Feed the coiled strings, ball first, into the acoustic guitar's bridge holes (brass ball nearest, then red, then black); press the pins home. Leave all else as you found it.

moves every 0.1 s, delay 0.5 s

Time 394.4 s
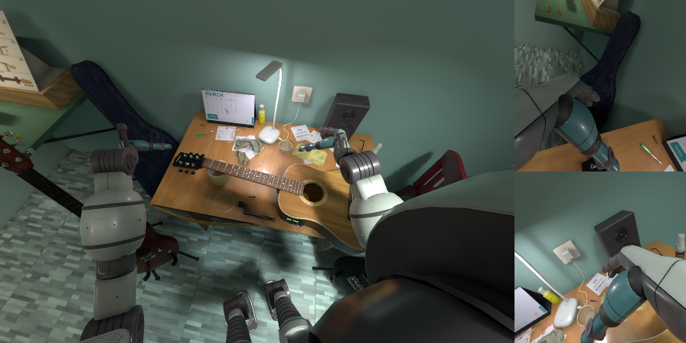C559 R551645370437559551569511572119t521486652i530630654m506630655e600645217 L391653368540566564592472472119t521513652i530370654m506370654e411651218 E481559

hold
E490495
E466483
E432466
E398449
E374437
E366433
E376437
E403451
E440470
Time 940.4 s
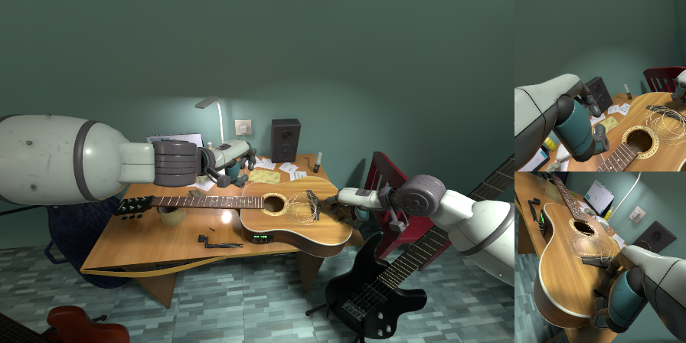C540 R569640348494600506431491572014t524534632i526583635m509554591e661587237 L489596357531591527463537415006t524462633i527425635m509446592e356532283 E494540

hold
Rt500502500i500498499m500500496
Rt500502500m500500496
Rt500501501i499502501m500500505
hold
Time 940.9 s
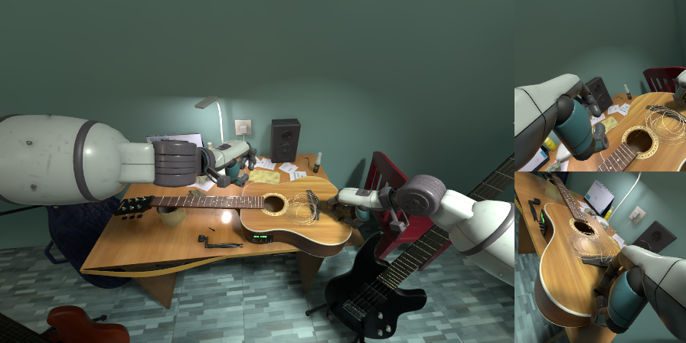C540 R569640348494600506431491572009t524537632i526577635m509555592e661587237 L489596357531591527463537415004t524460634i527424635m508446593e356532283 E494540

Rt500500502
R500497500t500500502
R500490500t500500502
R499485500503500497500
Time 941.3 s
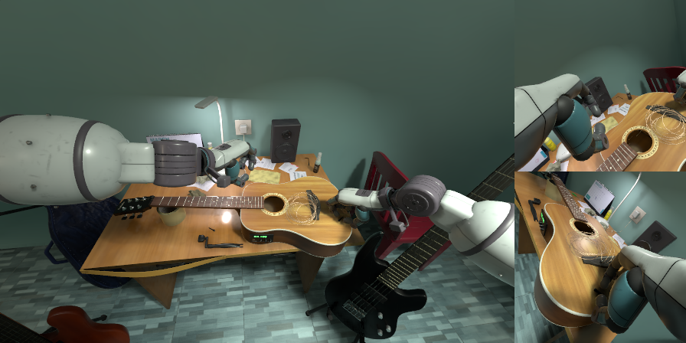C540 R569640348494600506431491572005t524539632i527575634m509554586e661587237 L489596357531591527463537415004t524460633i527424635m508446593e356532283 E494540

R499484499508499492500
R498485498511498489500t500500499
R498485498513498487500
R498486499513498487500
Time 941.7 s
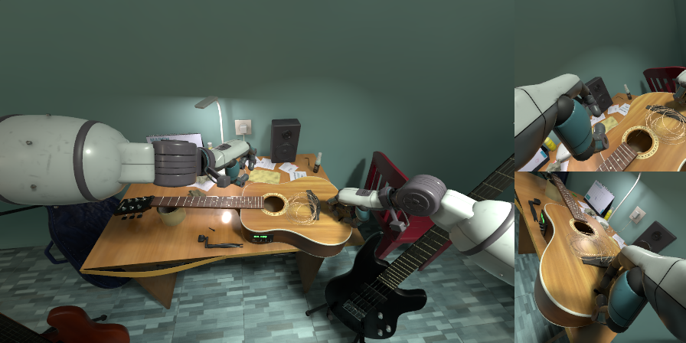C540 R569639348494600506431491572005t524540633i526577635m509554593e661587237 L489596357531591526463537415004t524460633i527424635m508446593e356532283 E494540

R499487499513498487500
R500490499510499490500
hold
R500499500502500498500
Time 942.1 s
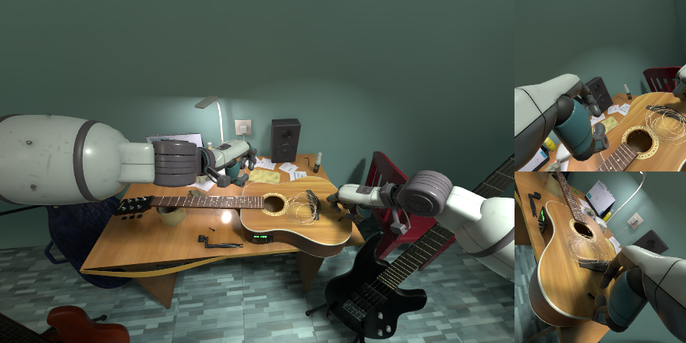C540 R570634348502599515430491570005t524540634i526577635m509554593e662583237 L489596357531591526463537415004t524460633i527424635m508446593e356532283 E494540

hold
R500500500500500500500
R499502499
R498511497500504500500
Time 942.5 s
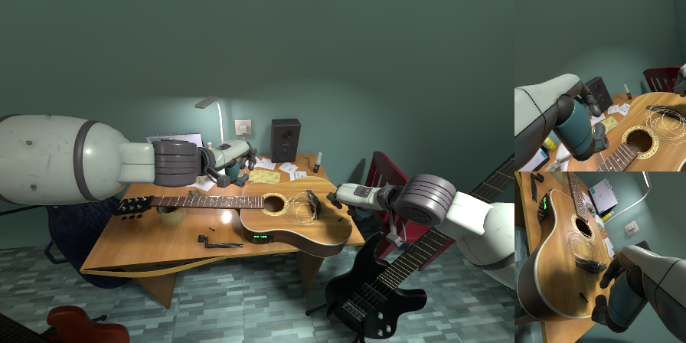C540 R570628348519593532427491567005t524540633i526577635m509554593e663583236 L489596357531591526463537415004t524460633i527424635m508446593e356532283 E494540

R497520495500507500500
R496524494500508500500
R497521495500506500500
R498517497
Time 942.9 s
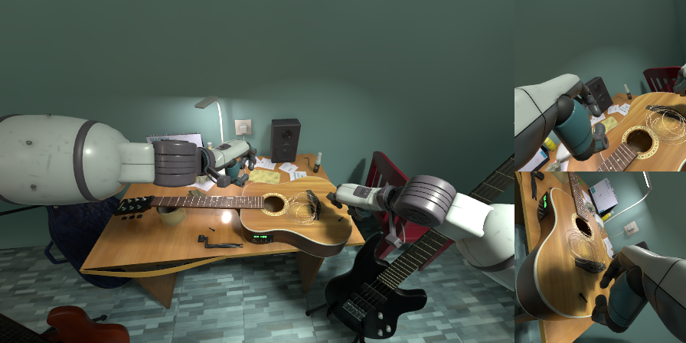C540 R570628348519592533426491567005t524540633i526577635m509554593e663583236 L489596357531591526463537415004t524460633i527424635m508446593e356532283 E494540

R499513498
R500507500
R500503500
hold
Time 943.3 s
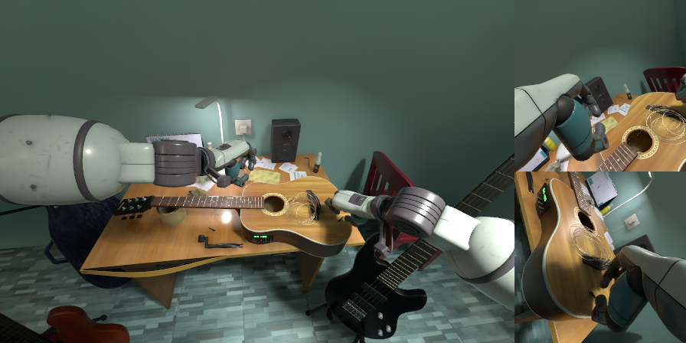C540 R569635347522592531432491573005t524540633i526577635m509554593e660591234 L489596357531591526463537415004t524460633i527424635m508446593e356532283 E494540

Rt501499501i500501500
Ri500500501
Rt501503501i501496500
Rt501504501
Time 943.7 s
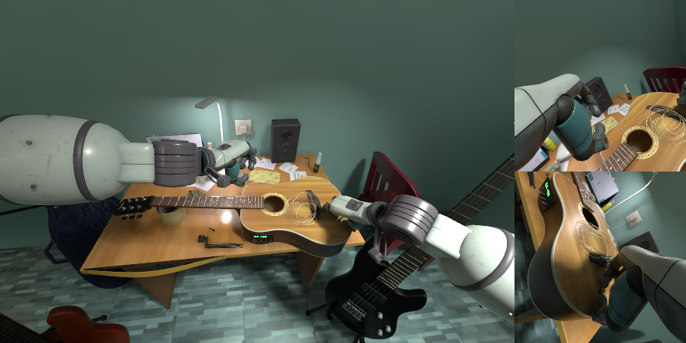C540 R568639346522592531433491574005t524540632i526577635m509554593e658595233 L489596357531591527463537415004t524460633i527424635m508446593e356532283 E494540

Ri500495500
Rt500503500i500495500
Rt500503500
Ri500496500
Rt500503500i500496500
Rt500503501i500496501
Rt500504500i500496501
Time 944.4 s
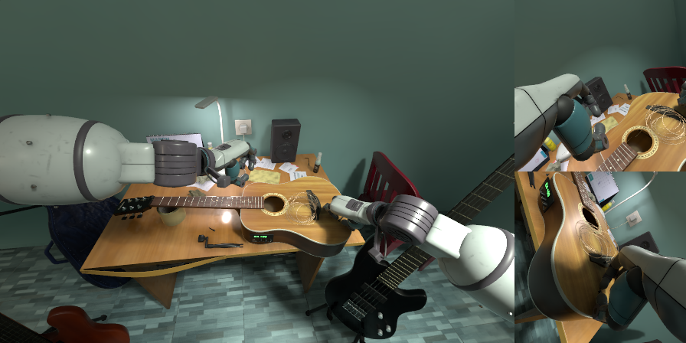C540 R568639346522592531433491574000t524543633i527573635m509554593e658595233 L489596357531591527463537415004t524460633i527424635m508446593e356532283 E494540

Rt500499500i500501501
Rt500501498i500499499m500500499
Rt501502498i501497498m500499496
Rt501504499
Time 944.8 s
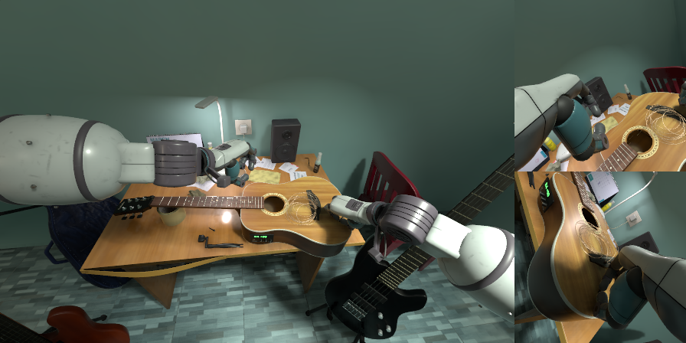C540 R568639346522592531434491574000t524546633i527570635m509554593e658595233 L489596357531591526463537415004t524460633i527424635m508446593e356532283 E494540

Rm500500496
Rm500500496
Rm500500496
Rm500500496
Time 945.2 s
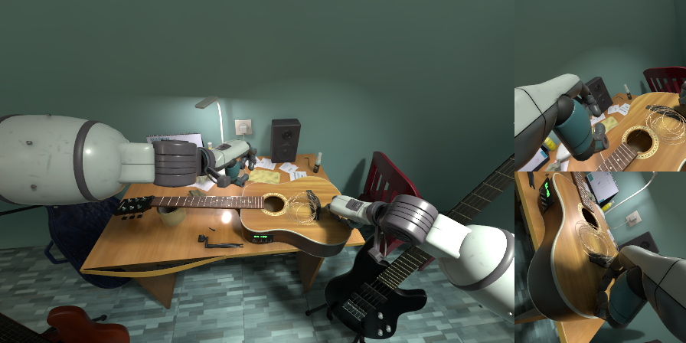C540 R568639346522592531434491574000t524547633i527569635m509554593e658595233 L489596357531591527463537415004t524460633i527424635m508446593e356532283 E494540

R501502500m500500496
R500499500
R500496500m500501497
R500491500
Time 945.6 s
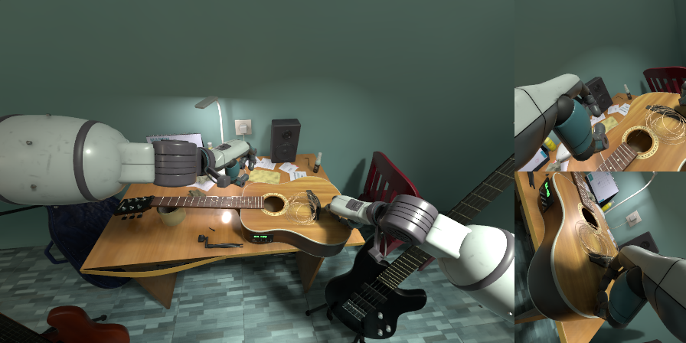C540 R568639346522592531434491574000t524548633i528569635m509553587e658595233 L489596357531591527463537415004t524460633i527424635m508446593e356532283 E494540

R500484499t500502498i500497499
R499475499m500501502
R499471500i500498499m500500503
R500480500500501500500
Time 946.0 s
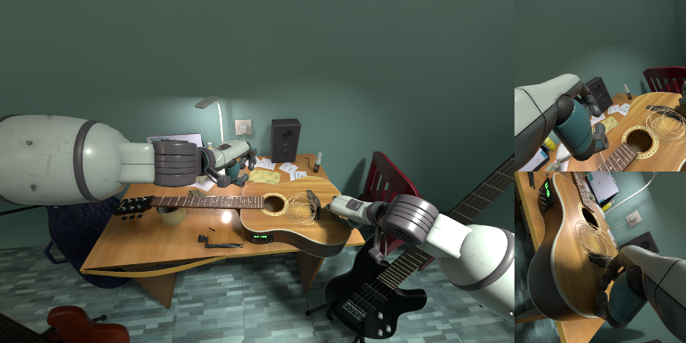C540 R568639346522593531433491574000t524548634i528569635m509553583e658595233 L489596357531591526463537415004t524460633i527424635m508446593e356532283 E494540

R500492500m500500502
hold
hold
R499498503499504506500
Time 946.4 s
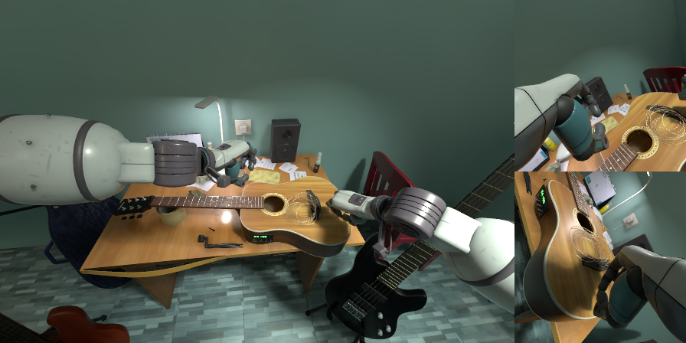C540 R568631346522592531433491574000t524547633i527568635m509555582e659592234 L489596357531591527463537415004t524460633i527424635m508446593e356532283 E494540

R497497505498508513500
R496497506498510517500
R496497506499511517500
R497497506498511516500
R496497506498511516500
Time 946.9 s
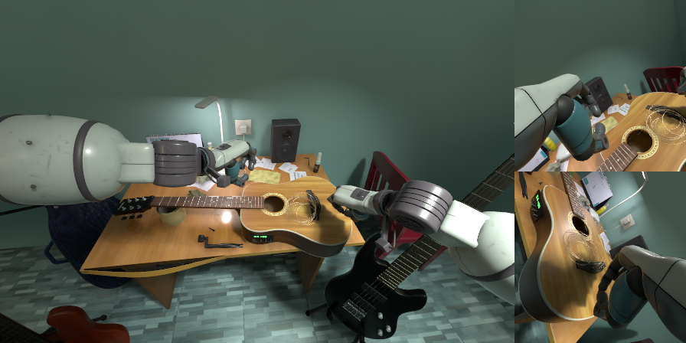C540 R568628346522592531434491575000t524547633i527568635m509555585e660590236 L489596357531591526463537415004t524460633i527424635m508446593e356532283 E494540

R496497506498511517500
R496498505499511517500
R496498505499510516500
R496498505499510516500
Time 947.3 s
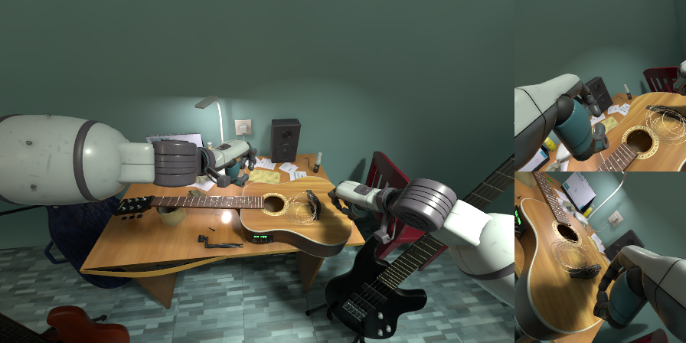C540 R566627348507596526447481583000t524547633i527568635m509555585e658595233 L489596357531591526463537415004t524460633i527424635m508446593e356532283 E494540

R496498506499511516500
R496498506498511516500
R496499505498511516500
R496498505498511517500
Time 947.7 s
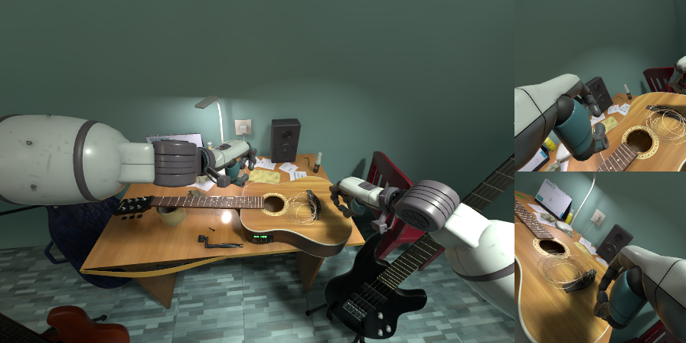C540 R564625350488596524466474590000t524547633i527568635m509555585e653605229 L489596357531591526463537415004t524460633i527424635m508446593e356532283 E494540

R495499504499511517500
R495498504499511516500 L503501500501502500500
R495499504499511516500 L519506503503507501500
R496499505498511516500 L536511507506513502500e521506524
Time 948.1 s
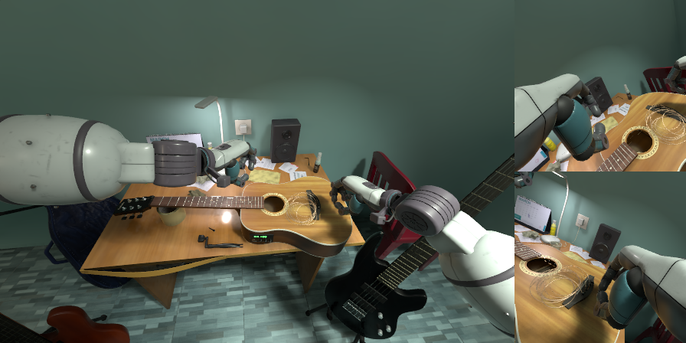C540 R561624352470592524486471594000t524547633i527568635m509555585e646616225 L489596357531591526463537415004t524460633i527424635m508446593e356532283 E494540

R496500505498511516500 L547515509508516503500e529508531
R496500505498510516500 L549514510509517502500e531510530
R495500504499510517500 L548514509509517502500
R495498504499511517500 L547513509509517502500
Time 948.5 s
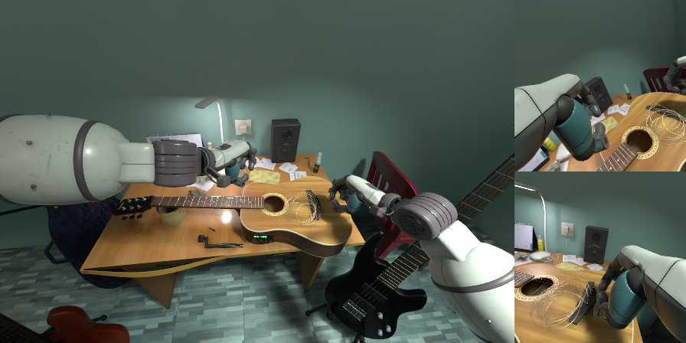C540 R559623354453584528507472596000t524547633i527568635m509555585e636627220 L490596357531591527462538415004t524460633i527424635m508446593e356532283 E494540

R494500504498511516500 L547514509509517502500
R494500504498511516500 L548514509509518502500e537510526
R494500504498511516500 L548514509508518502500e539508525
R495501504499511516500 L548513509508517501500e541507524
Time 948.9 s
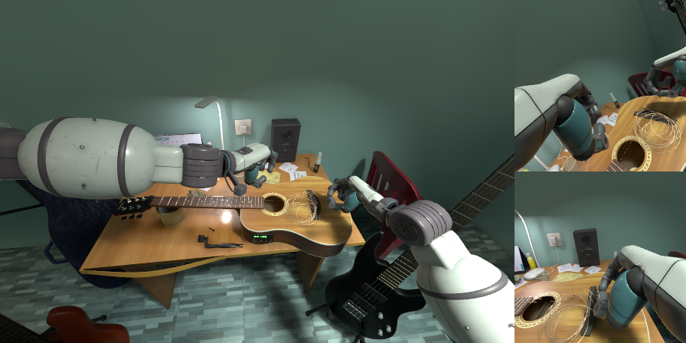C540 R556622356440573533527479594000t524547633i527568635m509555585e623638217 L506601360533590529445543429004t524460633i527424635m508446593e366535294 E494540

R495504503499510514500 L547513509509517501500e541508522
R496509502499508512500 L547514509509517502500e543508521
R497514501499505507500 L547514510508517502500
R499518501 L545513509508516502500
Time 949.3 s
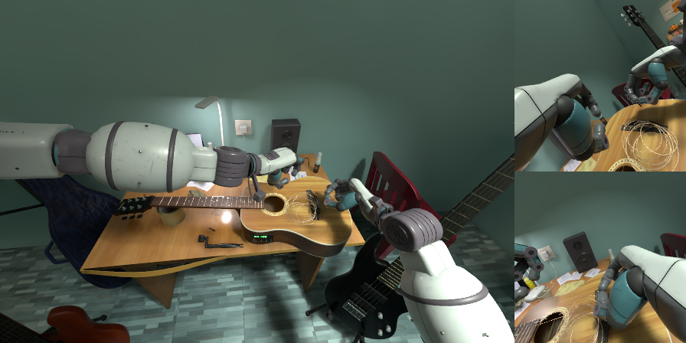C540 R554621358430559541544490589000t524547633i527568635m509555585e608648214 L526607364537588531428548450004t524460633i527424635m508446593e380539305 E494540

R500522501 L529508506505510501500
R500522500 L512503502502504500500
R499514499
R499505499t500502500
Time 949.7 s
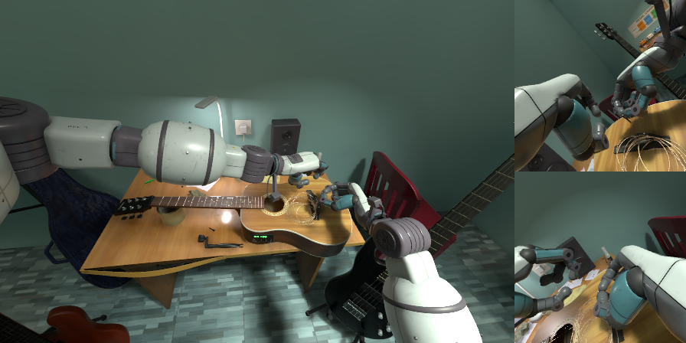C540 R552621360426546549556501583000t524547633i527568635m509555585e591655211 L542612367542585531418550471004t524460633i527424635m508446593e397541315 E494540

hold
hold
hold
hold
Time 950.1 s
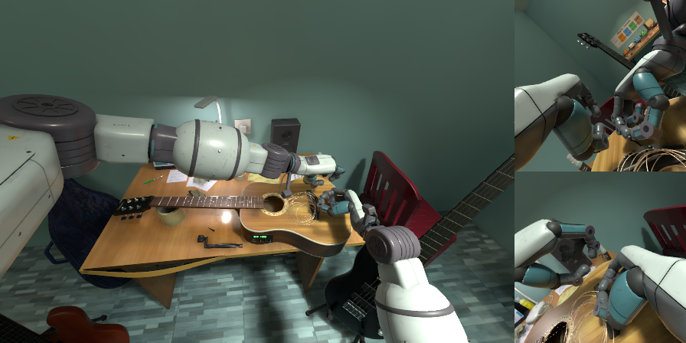C540 R551630360426543551558504581000t524547633i527568635m509555585e587656207 L557616370545584530414550491004t524460633i527424635m508446593e409542319 E494540

L499506508497505500500
L498512516494511500500
L497516523492514500500
L497516522492514501500
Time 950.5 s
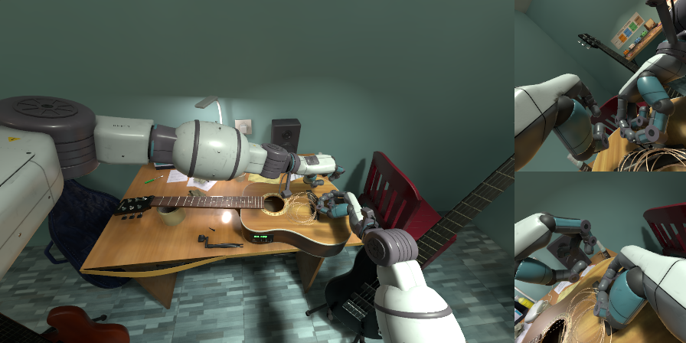C540 R551631360426544551558504581000t524547634i527568635m509555585e587656206 L557616370545584530414550491004t524460633i527424635m508446593e410543319 E494540

L497516522492514501500
L498515521492514501500
L498517521491514500500
L498515520492513500500
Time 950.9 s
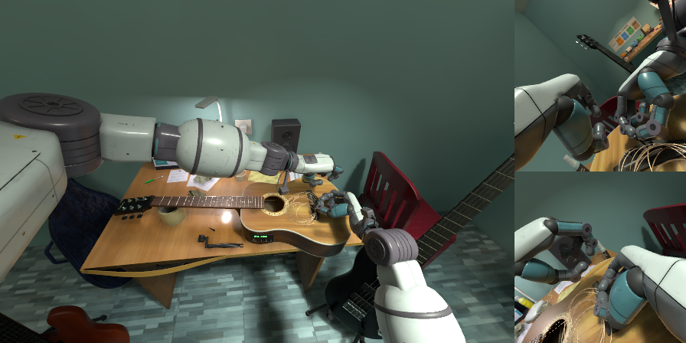C540 R551631360426544551558504581000t524547634i527568635m509555585e588656207 L557617372547584527414550493004t524460633i527424635m508446593e413542321 E494540

L498511513495508501500
L500504505498503501500
hold
hold
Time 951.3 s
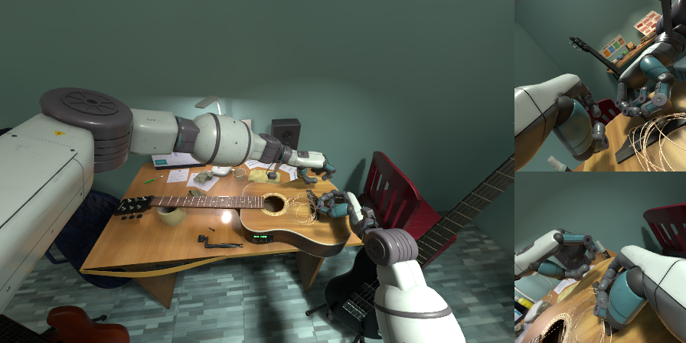C540 R551631360426544551558504581000t524547634i527568635m509555585e587656206 L556624380550586507413549505004t524460633i527424635m508446593e426542323 E494540

hold
R500501500500500504500
R499501499501500508500 L500500500
R499501498501500507500
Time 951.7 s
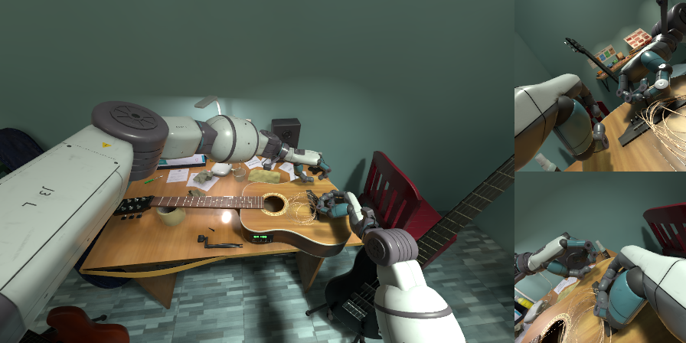C540 R551631360426544551558504581000t524547634i527568635m509555585e587656206 L555629385550586492415550513004t524460633i527424635m508446593e437548324 E494540

hold
R500500500
hold
hold
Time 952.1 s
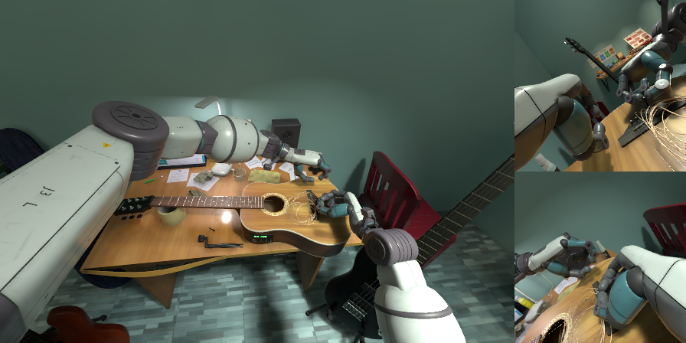C540 R551631360425542551558505581000t524547634i527568635m509555585e587656206 L555629385549587492414550513004t524460633i527424635m508446593e437548325 E494540

hold
R500501500t501503499i501497499
R500502500t501504498i501495498m500500498
R500504500m500500496
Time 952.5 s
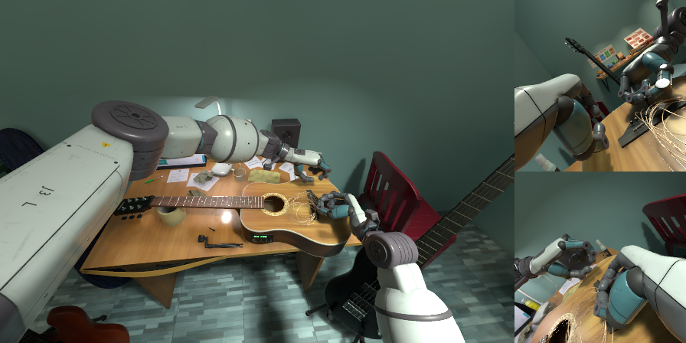C540 R551631360423537551557508581000t524547634i527568635m509555585e586656205 L555629385549587492414550513004t524460633i527424635m508446593e437547325 E494540

R500504500t501505497
Rm500500497
Rm500501498
Ri501495497m500501498
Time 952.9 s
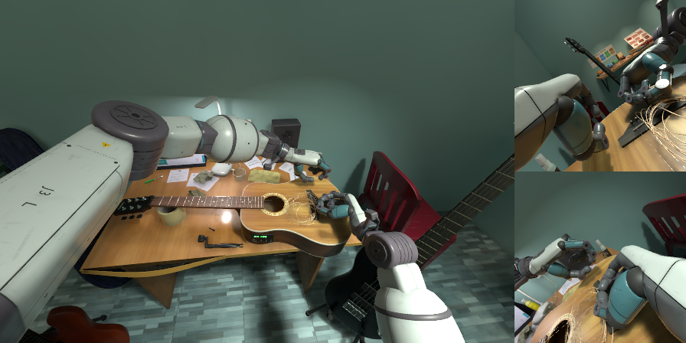C540 R551631360423537551557507581000t524547634i528568635m509555585e586656205 L555629385549587492414550513004t524460633i527424635m508446593e437547325 E494540

hold
hold
R500502500
R500503500
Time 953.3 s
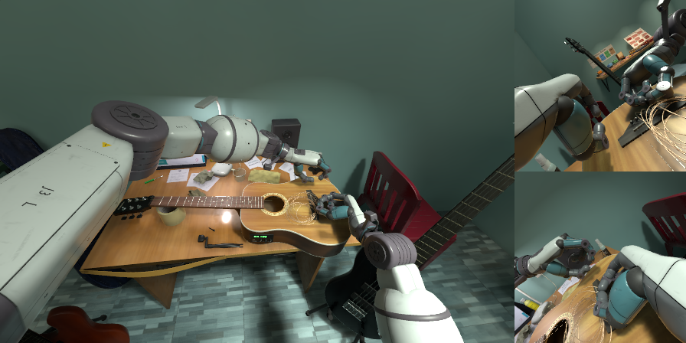C540 R551632360423537551557507582000t524547634i528568635m509555581e586656204 L555629385549587492414550513004t524460633i527424635m508446593e437547325 E494540

R500504500
R500504500
hold
hold
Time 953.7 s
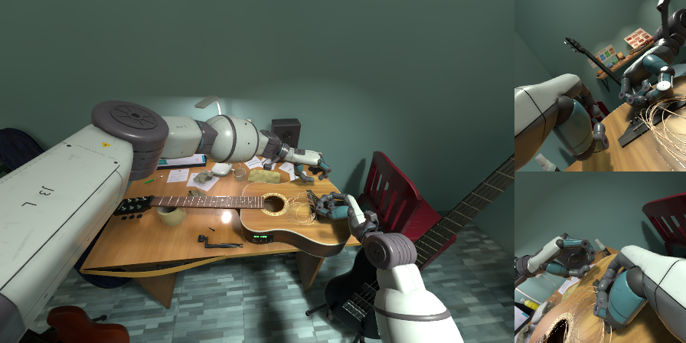C540 R551632360423537551557507581000t524547634i528568635m509556579e586656204 L555629385549587492414550513004t524460633i527424635m508446593e437548325 E494540

Rt500504498i500496499
Rt501505498i501495498
Rt501507497i501494497
Rt501508496i501493496
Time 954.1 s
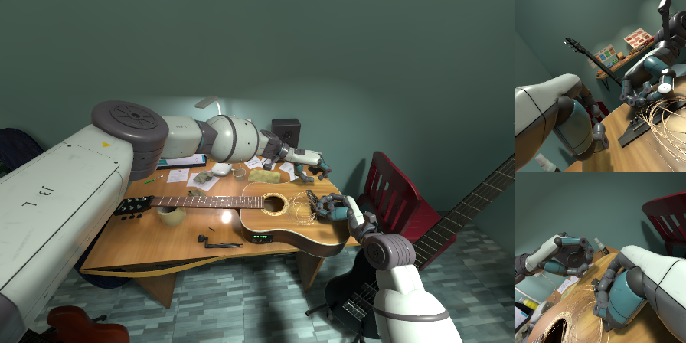C540 R551634360423537551557508581000t524548633i528567635m509556579e586656204 L555629385549587492414550513004t524460633i527424635m508446593e437548325 E494540

Rt501509496i501492496
hold
Rt501504497i501497498m500501497
Rt500500499i500501500
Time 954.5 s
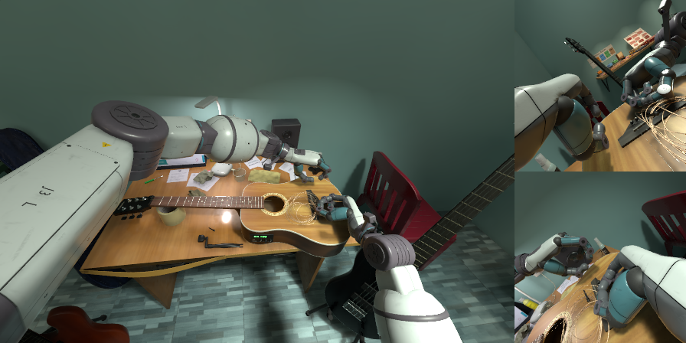C540 R551634360423537551557508581000t524550632i528565634m509556579e586656203 L555629385549587492414550513004t524460633i527424635m508446593e437548325 E494540

Rt500499500i500502501m500499500
Rm500499504
Rm500498506
Rt501502499i501498499m500499506
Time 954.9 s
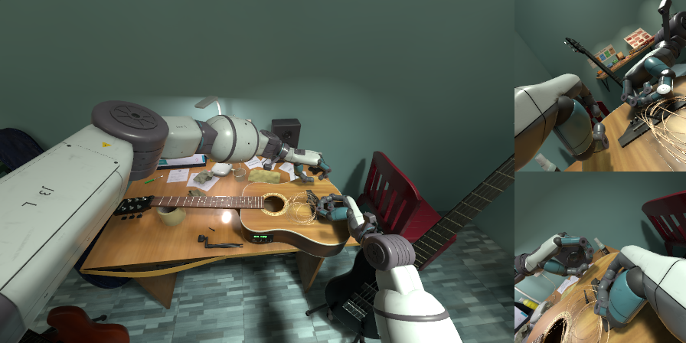C540 R551634360423537551557508581000t524550632i528565634m509556579e586656203 L555629385549587492414550513004t524460633i527424635m508446593e437548325 E494540

Rt501506497i501494497
Rt502510495i502491495m500501500
Rt501507496i501493496m500500496
Rt500503499i500498499
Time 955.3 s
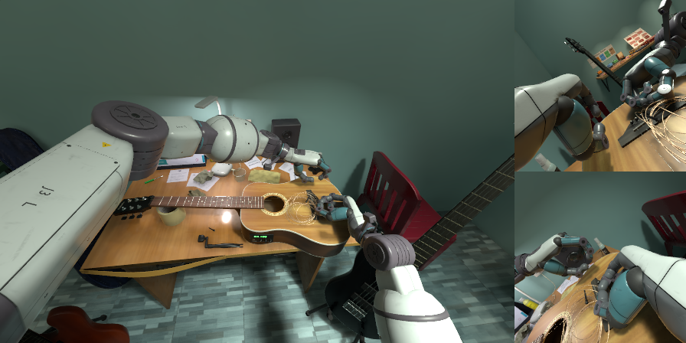C540 R551634360423537551557508581000t524549632i528567635m509555579e586656203 L555629385549587492414550513004t524460633i527424635m508446593e437548325 E494540

Rt500499500i499501500m500500496
R504492497t500497501i500503501m500501499 L502495496501501504500
R512478490t500492501i499509501m500500505 L504487490502502511500e507468501
R514471484501497499500t500486503i499514501m500499511 L507479485503503516500e513452500
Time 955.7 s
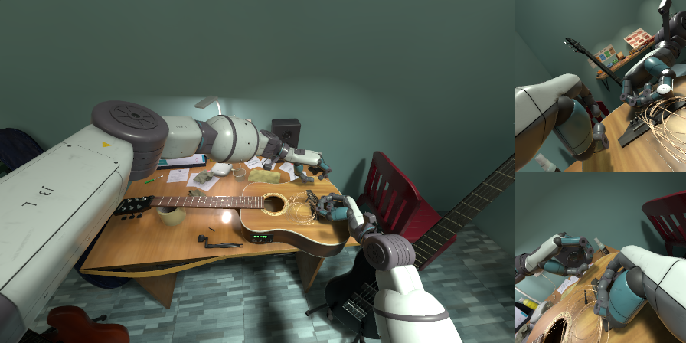C540 R551634360423537551557508581000t524550632i529565634m509555583e586656203 L555629385549587492414550513004t524460633i527424635m508446593e437548325 E494540

R508476480503493496500t500486501i498514500m500501510 L508480482504503519500e517452499
R498487478506489493500t500491500i498509500m499501508 L508484482504504519500e521454496
R491494478508486491500m499500505 L507489483504504519500e526458495
R487499477508485490500i499500500 L506493484504503519500e530461494
